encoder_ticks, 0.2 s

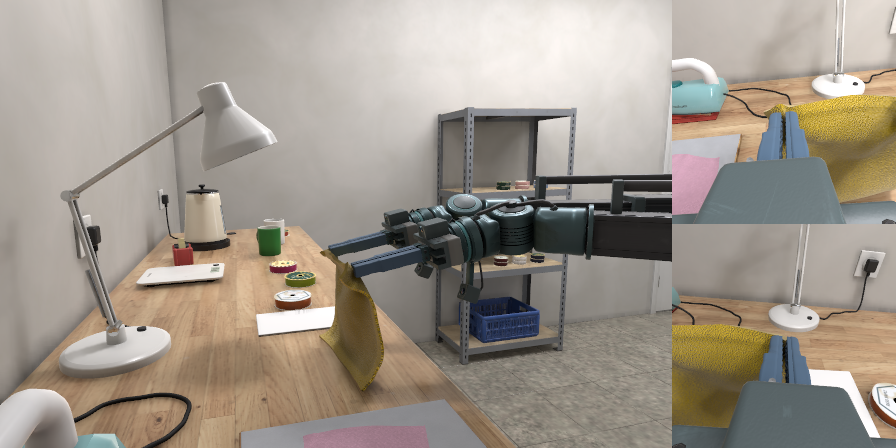R joints -23 141 144 60 -22 -62, 854 256 1076, 72 66 -19, 68 -74 1, 3. L joints 2 46 87 -73 -42 78, 756 346 1076, 72 66 -19, 68 -74 1, 3. Torso joints 633. Camera 475 858 1228, 53 -84 -15, -85 -53 -2
1786,141,144,2730,1795,1339,3,2069,46,87,1214,1573,2936,3,633

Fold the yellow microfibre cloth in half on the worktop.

1793,129,132,2596,1757,1464,2,2051,37,78,1298,1540,2880,1,633
